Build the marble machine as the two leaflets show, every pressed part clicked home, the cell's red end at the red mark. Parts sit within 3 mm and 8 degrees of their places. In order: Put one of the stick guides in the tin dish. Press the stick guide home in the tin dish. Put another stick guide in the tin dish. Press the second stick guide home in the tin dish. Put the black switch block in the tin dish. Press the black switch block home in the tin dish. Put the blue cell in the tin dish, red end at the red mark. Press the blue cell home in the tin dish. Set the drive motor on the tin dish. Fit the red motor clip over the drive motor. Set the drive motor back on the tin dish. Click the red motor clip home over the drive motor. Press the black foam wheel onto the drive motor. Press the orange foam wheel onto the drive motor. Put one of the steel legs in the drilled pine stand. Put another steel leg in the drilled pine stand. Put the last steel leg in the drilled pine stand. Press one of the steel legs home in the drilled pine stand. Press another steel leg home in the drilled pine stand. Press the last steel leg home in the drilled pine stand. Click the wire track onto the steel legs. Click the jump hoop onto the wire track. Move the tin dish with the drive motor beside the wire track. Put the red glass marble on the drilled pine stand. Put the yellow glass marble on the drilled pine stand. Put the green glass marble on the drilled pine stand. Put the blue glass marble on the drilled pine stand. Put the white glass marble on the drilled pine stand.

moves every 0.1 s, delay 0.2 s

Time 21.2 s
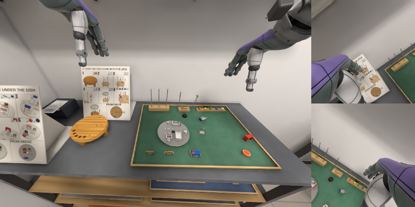C536 R567529333500600500505500600096t515488623i521606624m504606625r487607622e614520264 L458512331500600500495500400096t515512623i521394624m504394625r487393622e398499274 E503536

hold
E510500
E536500
E568500
E595500
E604500
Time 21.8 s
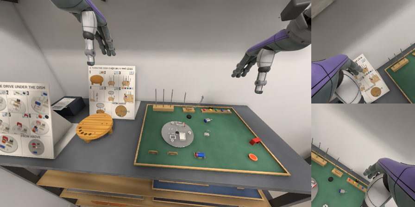C536 R580529324500600500517500599096t515488623i521606624m504606625r487607622e617520250 L471512336500600500483500401096t515512623i521394624m504394625r487393622e405499287 E510536

E593500
E562500
hold
hold
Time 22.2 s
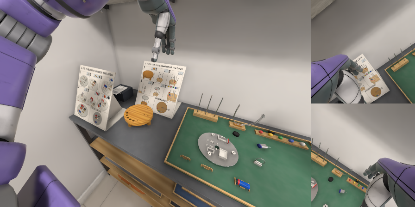C536 R610529285500600500554500584096t515488623i521606624m504606625r487607622e615520203 L515512339500600500446500416096t515512623i521394624m504394625r487393622e434499320 E533536

hold
hold
hold
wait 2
E486501
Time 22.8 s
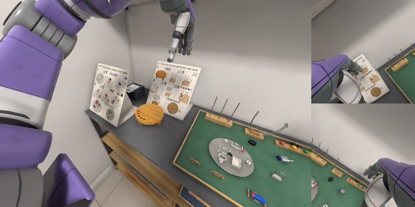C536 R612529280500600500558500582096t515488623i521606624m504606625r487607622e614520198 L519512339500600500442500418096t515512623i521394624m504394625r487393622e438499323 E535536

E458504
E425507
E399509
E390510
E403508
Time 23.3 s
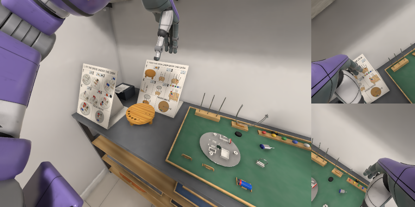C537 R596528308500600500535500594096t515488623i521606624m504606625r487607622e619520228 L491511340500600500465500406096t515512623i521394624m504394625r487393622e417498304 E521537

E432506
hold
hold
hold
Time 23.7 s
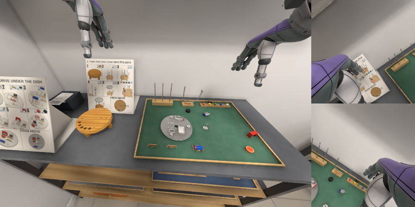C539 R564528335500600500502500600096t515488623i521606624m504606625r487607622e613519269 L455510331500600500499500400096t515512623i521394624m504394625r487393622e397498272 E501539

hold
hold
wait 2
B500498501
B500495502
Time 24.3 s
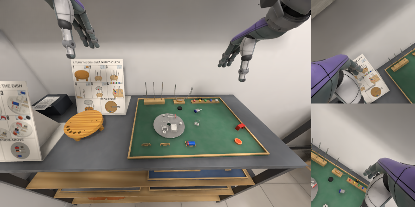C539 R563528336500600500500500600096t515488623i521606624m504606625r487607622e612519270 L453510330500600500500500400096t515512623i521394624m504394625r487393622e397497270 E500539

B499490503
B499484504
B499479506
B498476508
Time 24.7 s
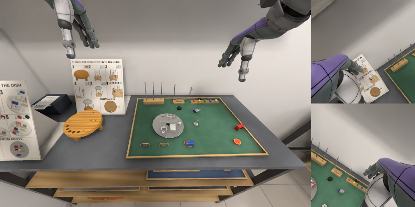C539 R563528336500600500500500600096t515488623i521606624m504606625r487607622e612519270 L453511330500600500500500400096t515512623i521394624m504394625r487393622e397498270 E500539

B498472509
B498469510
B498466510
B498464511
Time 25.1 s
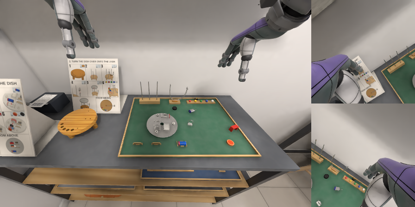C539 R563528336500600500500500600096t515488623i521606624m504606625r487607622e610519270 L453510330500600500500500400096t515512623i521394624m504394625r487393622e395498271 E500539

B498464511
B498463512
B497463512
B497464511
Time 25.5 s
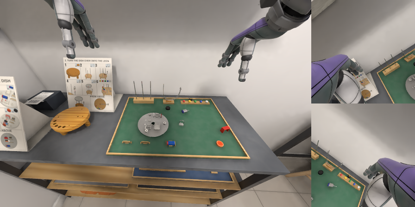C539 R563528336500600500500500600096t515488623i521606624m504606625r487607622e612519270 L453510330500600500500500400096t515512623i521394624m504394625r487393622e397498270 E500539

B498466510
B498469510
B498471509
B499474508
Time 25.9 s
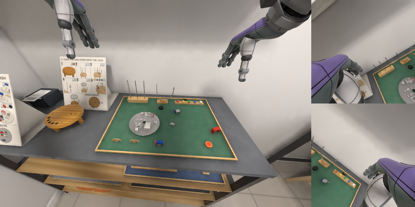C539 R563528336500600500500500600096t515488623i521606624m504606625r487607622e610519270 L453510330500600500500500400096t515512623i521394624m504394625r487393622e395497271 E500539

B499479507
B499483505
B499488504
B499493502
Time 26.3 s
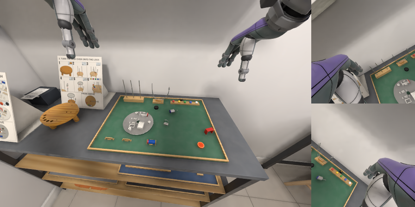C539 R563528336500600500500500600096t515488623i521606624m504606625r487607622e611519270 L453510330500600500500500400096t515512623i521394624m504394625r487393622e396497270 E500539

hold
hold
hold
hold
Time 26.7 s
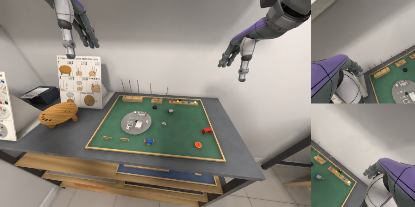C539 R563528336500600500500500600096t515488623i521606624m504606625r487607622e612519270 L453510330500600500500500400096t515512623i521394624m504394625r487393622e397497270 E500539

hold
hold
hold
hold
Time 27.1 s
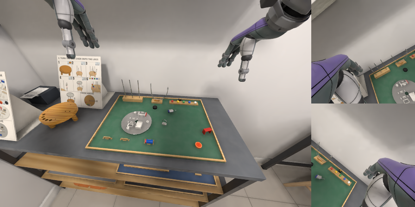C539 R563528336500600500500500600096t515488623i521606624m504606625r487607622e612519270 L453510330500600500500500400096t515512623i521394624m504394625r487393622e396497270 E500539

Lm500503500
Li498500500m500520498r500513502
Li496500500m500547483r500546492
Li495500500m502556459r502561468
Lm502539454r503550450
Li498500500m502515467r503522458
Lr501505478
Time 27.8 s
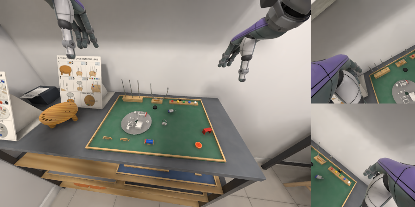C539 R563528336500600500500500600096t515488623i521606624m504606625r487607622e612519270 L453510330500600500500500400075t515512623i517395624m505450597r488449602e397497270 E500539

Lr500501493
Lt500499500i500501500r500499494
L499507499t500494501i500507501
L498516498t500488501i500511501r500499497
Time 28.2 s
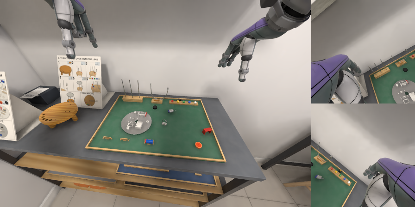C539 R563528336500600500500500600096t515488623i521606624m504606625r487607622e612519270 L453510330500600500500500400071t515512623i516395624m506456575r490461569e397497270 E500539

L495533496500501500500t500485501i500514501
L493550494500502500500t500487500i500514500
L492561492500502500500t500488500i500513500e479529485
L492565491500503500500t500486500i500513500e480529482
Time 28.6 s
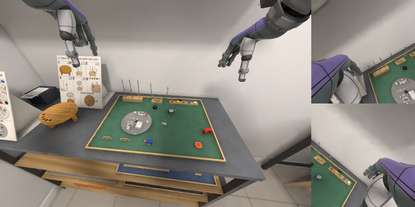C539 R563528336500600500500500600096t515488623i521606624m504606625r487607622e612519270 L452521329500600500499500400051t515498624i516409625m506456575r490460566e391505268 E500539

L492566491t500486500i500513500e482530482
L491566491500502499500t500489500i500512500e485527481
L491567491500502500500t500491500i500512500
L492566491500503500500t500492500i500511500
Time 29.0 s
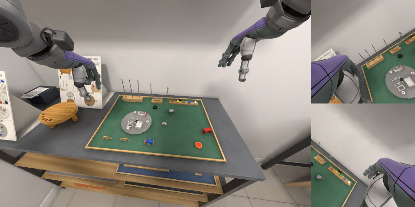C539 R563528336500600500500500600096t515488623i521606624m504606625r487607622e612519270 L448549325500600500496500400026t515483624i516425625m506456575r490460566e383517260 E500539

L492564492t500491500i500504500
L492560492500502500500t500491500i500505500
L493550493500502500500t501493498i501509498m500500499r500500499
L495534495t500501500i499500500m500501500r499500500
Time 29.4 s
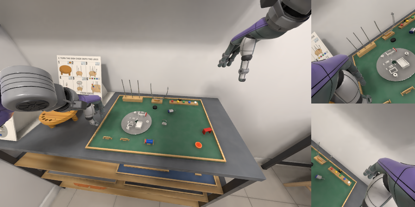C539 R563528336500600500500500600096t515488623i521606624m504606625r487607622e612519270 L445578321500600500492500400011t515472624i516436625m506456575r490460566e380528253 E500539

L498517497t500498499i500502499m500501500r499500500
L499505499t501481494i502516493m500500498r500500498
Lt500499501i500499501m500499500r501500500
Lt501493498i501506498m500500499r501500500
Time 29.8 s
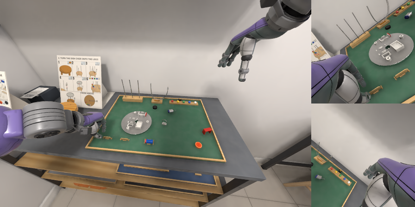C539 R563528336500600500500500600096t515488623i521606624m504606625r487607622e612519270 L443591319500600500491500400004t516468624i516440624m506457574r489460566e379531252 E500539

Lt499508502i498491503r500500499
Lm500500501r500500501
Lt499506502i499493502m500500501
hold
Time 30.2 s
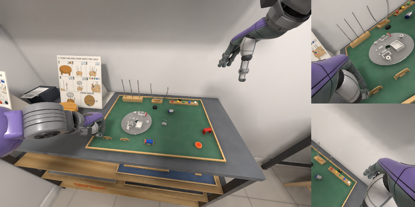C539 R563528336500600500500500600096t515488623i521606624m504606625r487607622e612519270 L443590319500600500491500400000t516463623i516443624m506457573r490460565e379531252 E500539

hold
L502503500
L504506500
L505510500500501500500e502499506
L506512500
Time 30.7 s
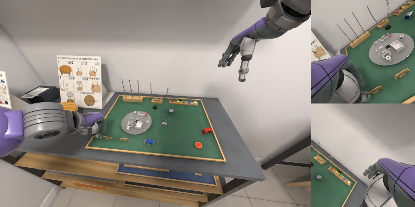C539 R563528336500600500500500600096t515488623i521606624m504606625r487607622e612519270 L443591319500600500491500400004t515468624i516439625m506456574r490460566e379531252 E500539

L506510499
L504508499
hold
L501501500
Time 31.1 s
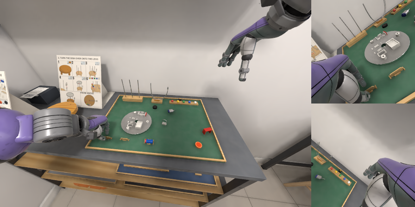C539 R563527336500600500500500600096t515488623i521606624m504606625r487607622e612519270 L446595319500600500490500400004t515467624i516439625m506456574r490460566e380532255 E500539

hold
Lt500495500i500504500
hold
Lt500495500
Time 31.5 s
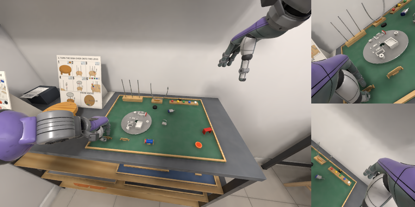C539 R563527336500600500500500600096t515488623i521606624m504606625r487607622e612519270 L446596319500600500490500400001t515465624i516441625m506456574r490460566e381532255 E500539

Lt500495500i500504500
Lt500496500i500504500
Lt500496500i500504500
Li500504500
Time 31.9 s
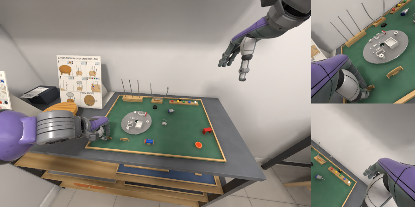C539 R563527336500600500500500600096t515488623i521606624m504606625r487607622e612519270 L446596319500600500490500400000t515460625i516445626m506456574r490460566e381532255 E500539

Lt501495498i501504498r500500499
Lt501491497i502508497m500500497r500500497
Lt501488495i502511495
L500496500t501489496m500500497r500500497
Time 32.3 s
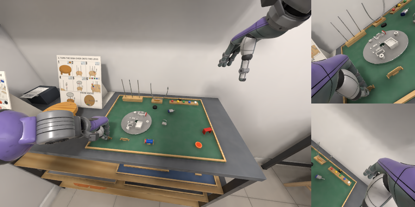C539 R563527336500600500500500600096t515488623i521606624m504606625r487607622e612519270 L446596319500600500490500400000t515459624i517446625m506456574r490460565e381532255 E500539

L500490500m500500497r500500497
L500489500i502511496m500500497r500500497
L500494500m500500497r500500497
hold
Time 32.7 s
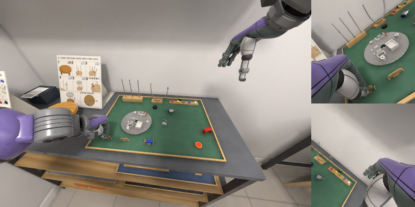C539 R563527336500600500500500600096t515488623i521606624m504606625r487607622e612519270 L446593319500600500490500400000t515458624i516446625m506456569r490460561e380531255 E500539

Lm500500497r500499497
hold
L504490503
L511472510501500500500m500500497r500499499
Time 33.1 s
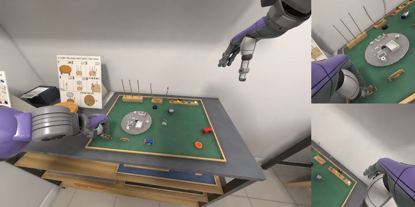C539 R563527336500600500500500600096t515488623i521606624m504606625r487607622e612519270 L446593319500600500490500400000t515458624i517446625m506456566r490459558e380531255 E500539

L525465521503499500500
L540474533504498500500
L547495540505499500500m500499499r499499499e536498554
L546522538505499500500e539510549
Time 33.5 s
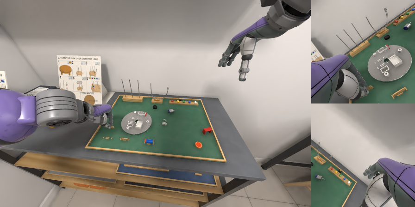C539 R563527336500600500500500600096t515488623i521606624m504606625r487607622e612519271 L456581328500600504492504400000t515458624i517446625m506456563r490458557e387528267 E500539

L532530526504499500500e529515532
L514517511
L503505502502500500500
L499501499
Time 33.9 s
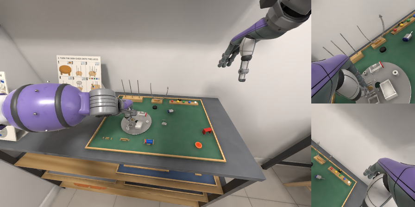C539 R563528336500600500500500600096t515488623i521606624m504606625r487607622e612519270 L471589340500600509493509401000t515458624i517446625m506455563r489457556e399532282 E500539

hold
hold
L500503500500499500500
L500505500
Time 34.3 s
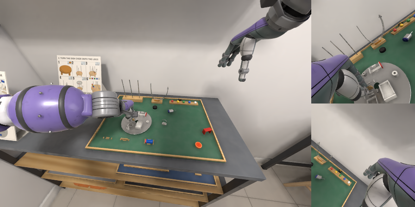C539 R563528336500600500500500600096t515488623i521606624m504606625r487607622e612519270 L470589340500600510493510401000t515458624i517446625m506455563r489457556e399532282 E500539

L500506500
L499507500
L499507500
L500506500
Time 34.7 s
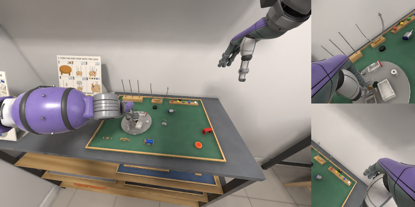C539 R563528336500600500500500600096t515488623i521606624m504606625r487607622e612519270 L470592340499600510493510401000t515458624i517446625m506455563r489457556e399533282 E500539

L500504500
L500502500
hold
hold
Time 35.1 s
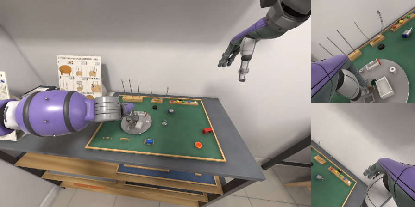C539 R563528336500600500500500600096t515488623i521606624m504606625r487607622e612519270 L470594340500600510493510401000t515458624i517446625m506455563r489457556e399534282 E500539

Lt502492498i501509497
Lt500497499i500503499
Lt500501500i500499500
L500499500i500499500
L500498500t500502500i500498500
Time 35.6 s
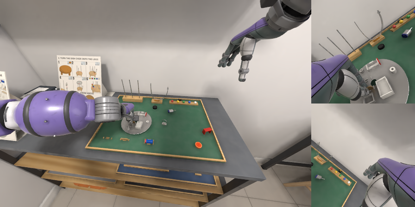C539 R563528336500600500500500600096t515488623i521606624m504606625r487607622e612519270 L470594340500600510493510401000t515459624i516446626m506455563r489457556e399534282 E500539

L500497500t500503500i500498500
L500495500t500507500i499494500m500500502r500501502
L499493499499499500500i499495500m500500504r500501505
L499494496495500500500m500501504
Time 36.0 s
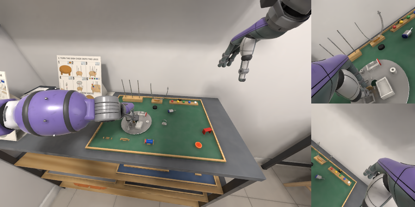C539 R563528336500600500500500600096t515488623i521606624m504606625r487607622e612519270 L470593340499600510494510401000t515461624i516443626m506455563r489457556e399534282 E500539

L499497494491500500500m500503505r501501506
L499498494491500500500m500502505r501501505
L500498496493500500500t500501500m500500503r501501504
Lm500500502
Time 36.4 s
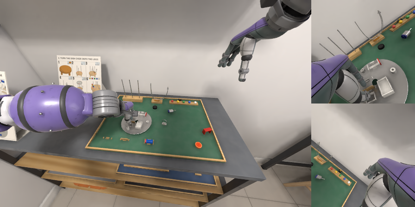C539 R563528336500600500500500600096t515488623i521606624m504606625r487607622e612519270 L470591338500600501494501400003t515467624i516439626m507457569r490459562e399532282 E500539

Lm500500502r500500501
Lm500500502
Lm500500502
L500501500m500499502
